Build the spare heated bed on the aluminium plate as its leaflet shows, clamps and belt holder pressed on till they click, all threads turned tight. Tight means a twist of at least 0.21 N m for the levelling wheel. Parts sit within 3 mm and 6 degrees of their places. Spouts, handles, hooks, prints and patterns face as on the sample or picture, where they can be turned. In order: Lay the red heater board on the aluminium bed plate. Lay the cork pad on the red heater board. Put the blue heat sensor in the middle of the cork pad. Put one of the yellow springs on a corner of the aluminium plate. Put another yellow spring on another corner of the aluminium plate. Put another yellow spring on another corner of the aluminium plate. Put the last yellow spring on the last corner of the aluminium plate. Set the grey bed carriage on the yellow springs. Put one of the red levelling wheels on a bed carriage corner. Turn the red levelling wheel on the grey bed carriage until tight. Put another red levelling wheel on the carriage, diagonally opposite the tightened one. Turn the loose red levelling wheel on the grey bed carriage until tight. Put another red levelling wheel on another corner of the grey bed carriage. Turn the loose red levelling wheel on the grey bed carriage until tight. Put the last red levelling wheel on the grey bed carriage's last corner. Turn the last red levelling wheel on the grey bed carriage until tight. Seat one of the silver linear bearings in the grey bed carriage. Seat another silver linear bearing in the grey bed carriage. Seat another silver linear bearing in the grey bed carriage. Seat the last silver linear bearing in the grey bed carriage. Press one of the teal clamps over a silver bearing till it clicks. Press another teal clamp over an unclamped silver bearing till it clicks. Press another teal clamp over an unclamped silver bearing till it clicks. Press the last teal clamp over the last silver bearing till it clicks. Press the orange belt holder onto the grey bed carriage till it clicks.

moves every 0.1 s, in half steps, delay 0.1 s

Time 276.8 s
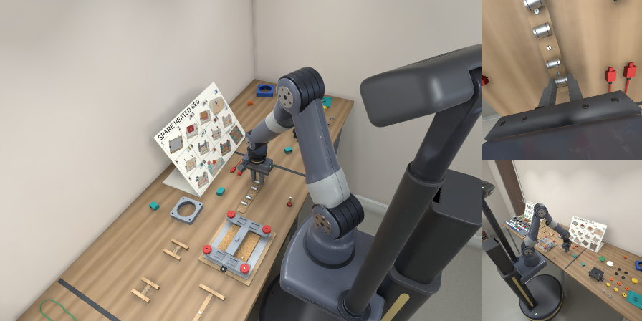C544 R504732450500600500412500547024e531602412

hold
hold
hold
R502500499
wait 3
R500484500
R501464497
R501440489
R499424477
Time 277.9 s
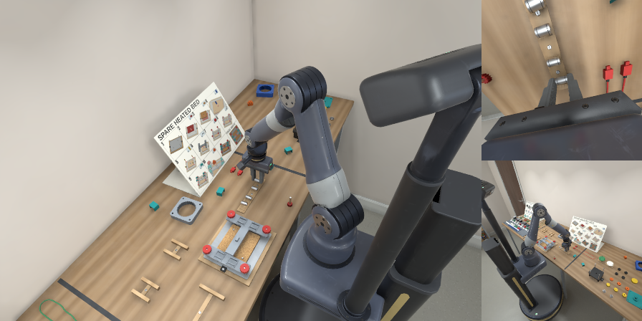C544 R504728450500600500412500547024e533601410

R496430451
R495448424
R493468405
R493486399
R492498397
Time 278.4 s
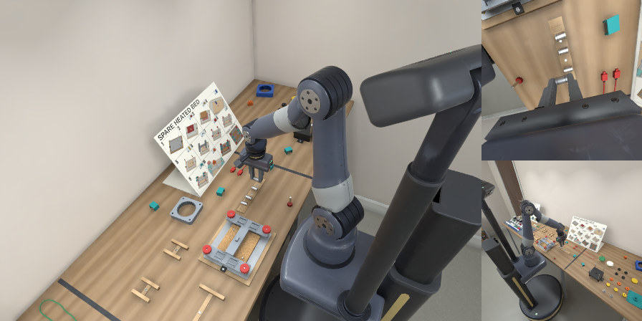C544 R502713435500600500412500547024e542593391

R492500395
R492502395498502501500
R492506395
R492514403
R494520420
